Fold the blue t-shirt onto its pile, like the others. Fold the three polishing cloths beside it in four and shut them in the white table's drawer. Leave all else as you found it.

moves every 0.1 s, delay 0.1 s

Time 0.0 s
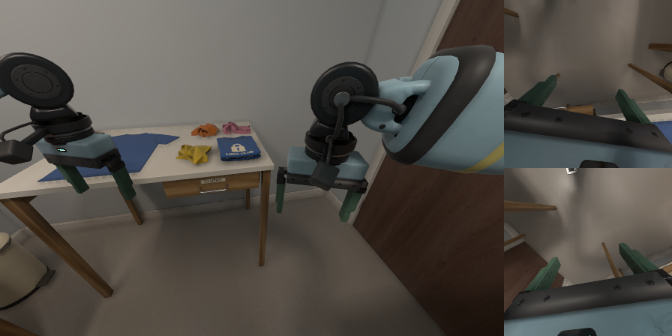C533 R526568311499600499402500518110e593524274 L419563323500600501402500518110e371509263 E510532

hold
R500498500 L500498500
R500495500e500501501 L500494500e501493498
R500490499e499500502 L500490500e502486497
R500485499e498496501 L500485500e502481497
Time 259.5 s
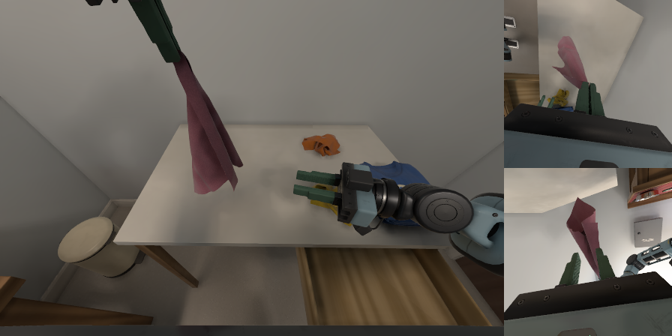C546 R520573308406510533467500406030e637568248 L470519323505592539499461592001e401499277 E500546

R499503499
hold
hold
hold
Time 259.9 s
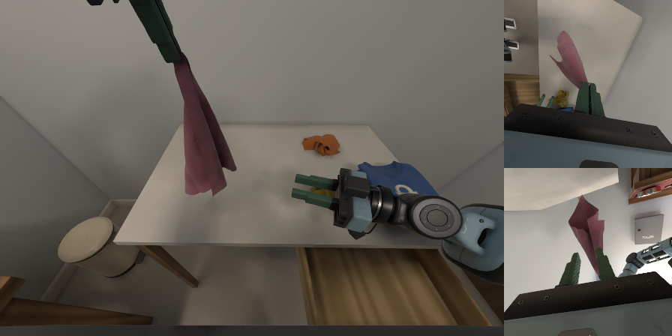C546 R520575308406507534466500406030e636573246 L470519323504592539499461592001e401498277 E500546

hold
hold
hold
hold
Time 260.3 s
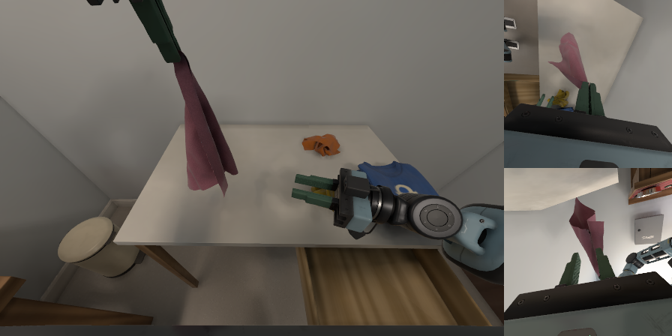C546 R520575308406507534466500406030e636573246 L470519323505592539499461592001e401498277 E500546

hold
hold
hold
hold
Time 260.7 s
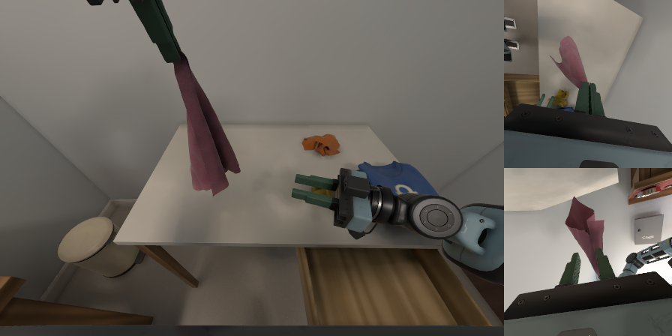C546 R520575308406507534466500406030e636573246 L470519323505592539499461592001e401498277 E500546

hold
hold
hold
hold
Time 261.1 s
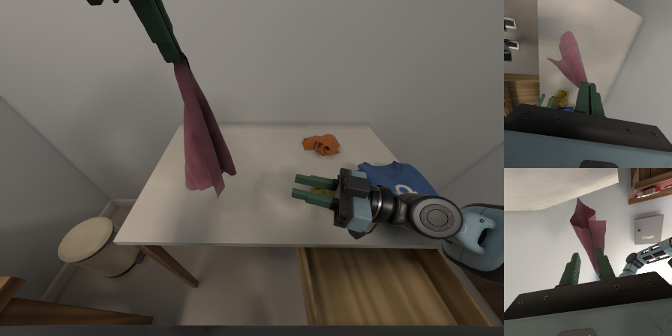C546 R520575308406507534466500406030e636573246 L470519323505592539499461592001e401498277 E500546

hold
hold
hold
hold
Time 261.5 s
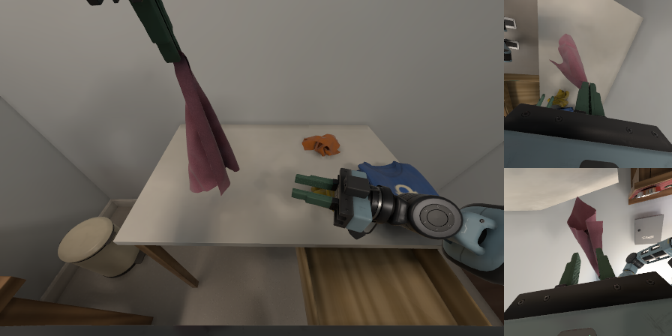C546 R520575308406507534466500406030e636573246 L470519323505592539499461592001e401498277 E500546

hold
hold
hold
hold
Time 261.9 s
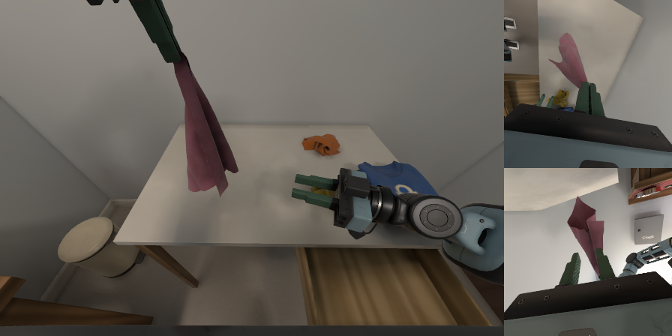C546 R520575308406507534466500406030e636573246 L470519323505592539499461592001e401498277 E500546

hold
hold
hold
hold
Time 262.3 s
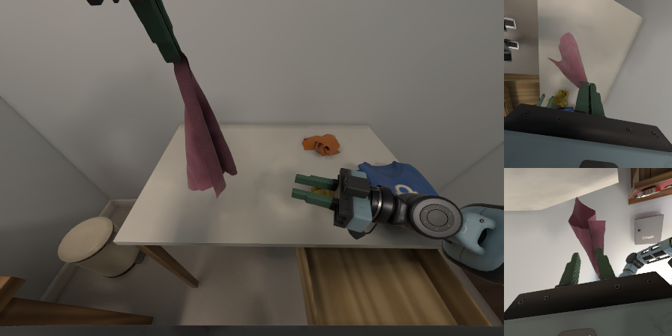C546 R520575308406507534466500406030e636573246 L470519323505592539499461592001e401498277 E500546

hold
hold
hold
hold
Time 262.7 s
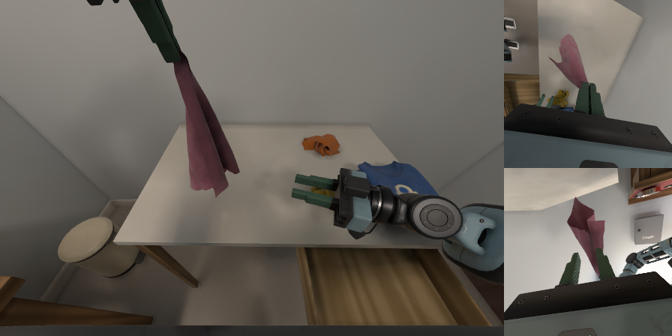C546 R520575308406507534466500406030e636573246 L470519323505592539499461592001e401498277 E500546

hold
hold
hold
hold
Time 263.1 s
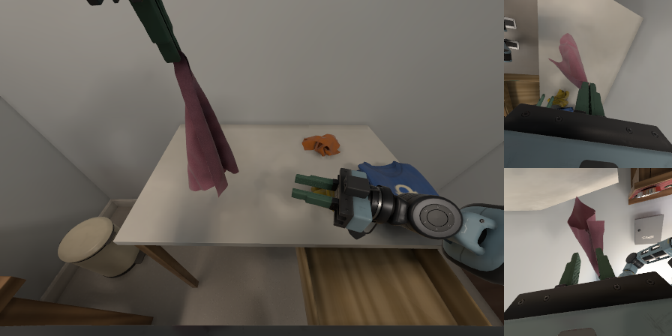C546 R520575308406507534466500406030e636573246 L470519323505592539499461592001e401498277 E500546

hold
hold
hold
hold
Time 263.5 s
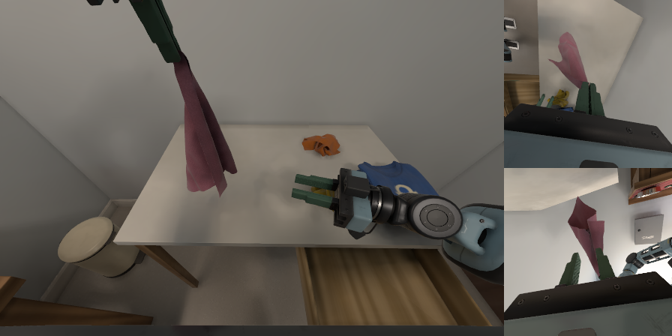C546 R520575308406507534466500406030e636573246 L470519323505592539499461592001e401498277 E500546

hold
R499501501500501500500 L500500500500497499500
R497501502 L500500500500493497500
R496501503500501500500 L500499500500490496500
R495503503 L499499500500488495500
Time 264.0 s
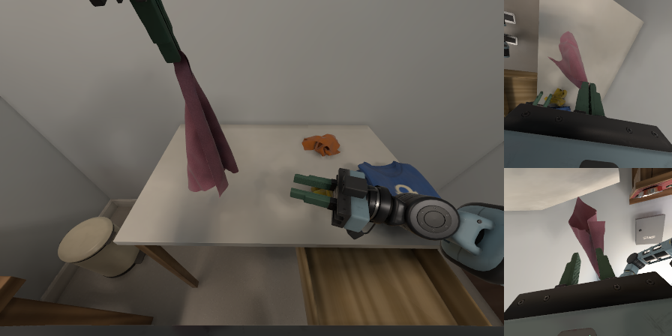C546 R519575308406507535465500406030e636572247 L470519323505592539491461592001e401498277 E500546

R495503504500501500500 L500500500499486494500
R494503504500502500500 L500500500499485494500e500496497
R494502504e499482514 L500500500500486494500
R495502503500501500500 L500500500500486494500
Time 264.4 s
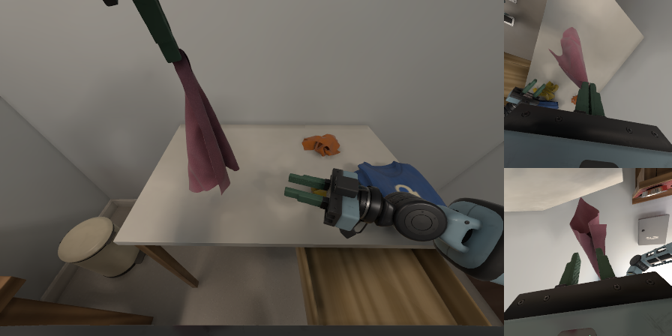C546 R517577310407507537463500407030e635570251 L470519323504592539469464588001e401498276 E500546

R494502503e498477515 L499500500499486494500
R495502504500501500500e497472517 L500499500499486494500
R496503504500502500500e496478515 L500500500499486494500e501502502
R496504504e496487512 L500501500499486494500e501506506
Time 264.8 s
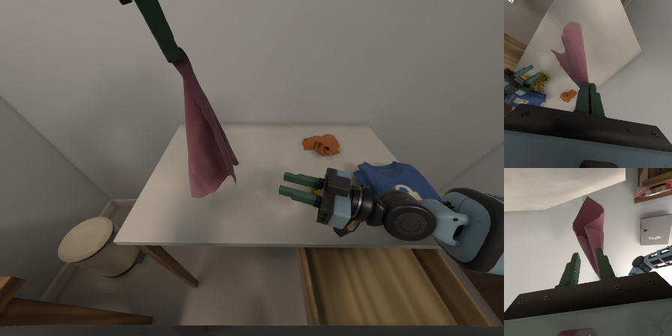C546 R514577311408507538462500408030e634560258 L470519323504592539447469579001e401497276 E500546

R495503504499501500500e495492510 L500500500500486494500
R494503504500502500500e495494510 L500500500499486495500
R494503504 L500500500499486495500
R495503503500501499500 L500500500499486494500
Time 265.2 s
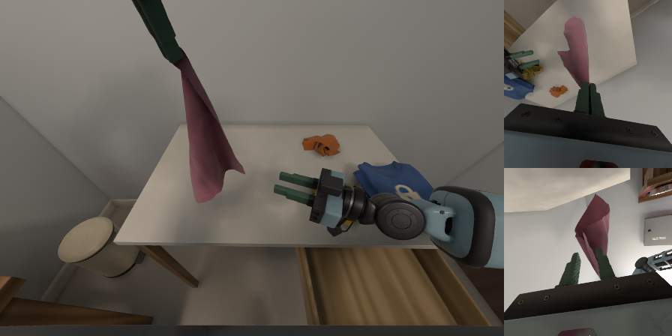C546 R512579313409507540460500409030e632556263 L470519323504592539429475566001e401498277 E500546

R495503504 L500500500500486494500
R494502504500501500500 L500500500500486494500
R495503503500502500500 L500500500499486494500
R495503504500502500503 L500499500499486494500
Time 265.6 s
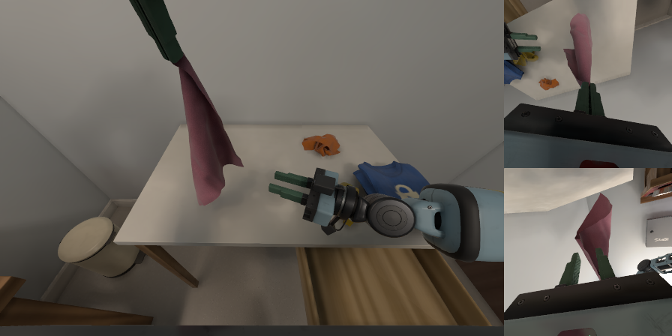C546 R509580315409507542458500409030e630554267 L470519323504592540414483549001e401497276 E500546

R494503504 L500499500499486494500
R495502504500501500500 L500500500499486495500
R496502502 L500500500500489496500
R497501501500501500500 L500500500500492497500
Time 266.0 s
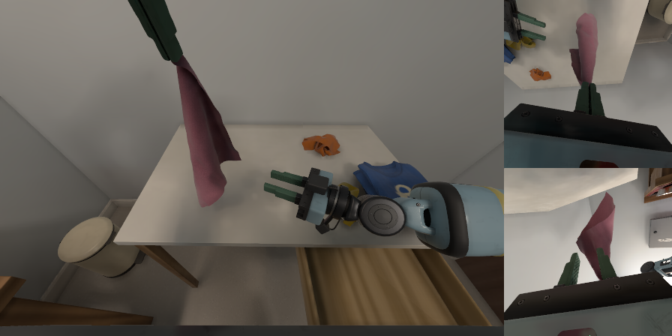C546 R507581316410507543456500410033e627553270 L470519323503592539405491530001e401497276 E500546

L500500500500496498500
hold
hold
hold
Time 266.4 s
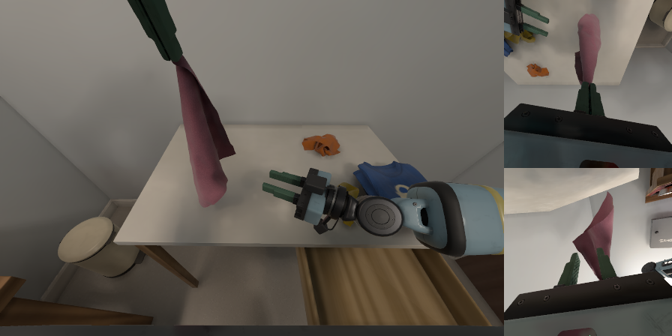C546 R507581317411507544456500410033e626553271 L470519323504592539403493525001e401496276 E500546

hold
R500500501
hold
hold
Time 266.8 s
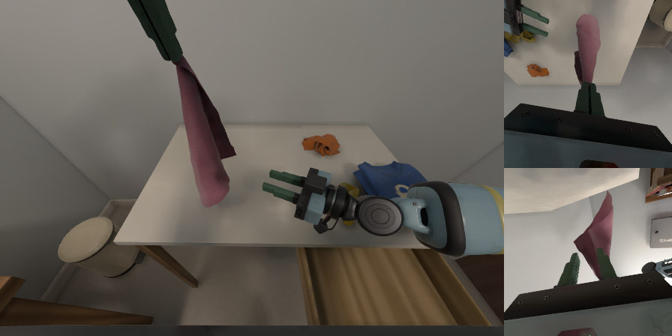C546 R507581317411507544456500410033e626553271 L470519323504592539403493525001e401497276 E500546

hold
hold
hold
hold
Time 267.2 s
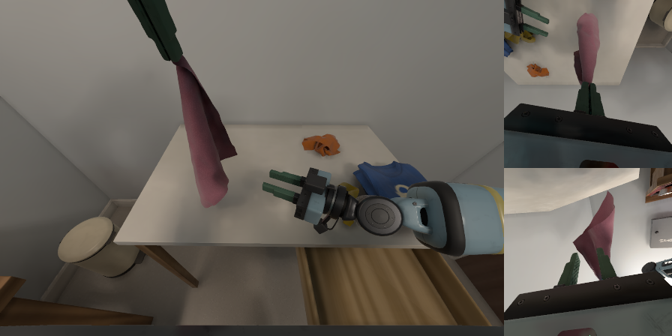C546 R507581317411507544456500410033e626553271 L470519323504592539403493525001e401497276 E500546

hold
hold
hold
hold
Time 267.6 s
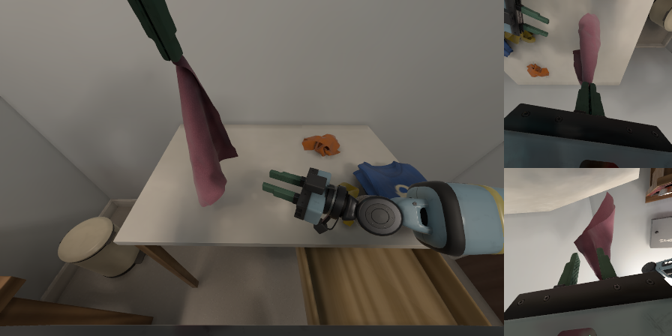C546 R507581317411507544456500410033e626553271 L470519323504592539403493525001e401497276 E500546

hold
hold
hold
hold
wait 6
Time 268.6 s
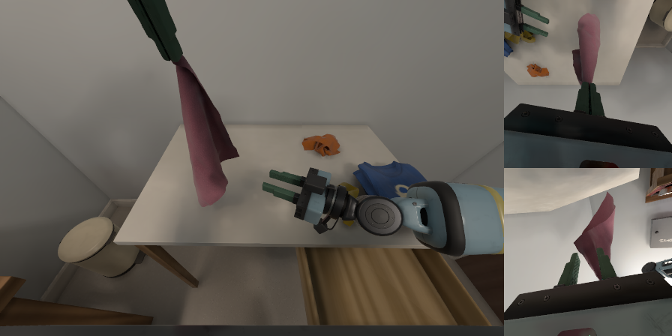C546 R506581317411507544456500410033e626553271 L470519323504592539403493525001e401497276 E500546

hold
hold
hold
hold
